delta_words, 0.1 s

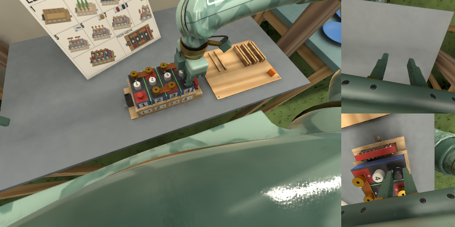R 57 384 287, 0 100 1, 34 1 -94, 21. L -452 323 106, 0 100 0, -98 0 -21, 42. Base. Head -20 68. Camera 497, 0 92 38, 100 0 0

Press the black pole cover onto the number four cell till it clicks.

R down 5 close 21 L right 0 B500500500 E501500
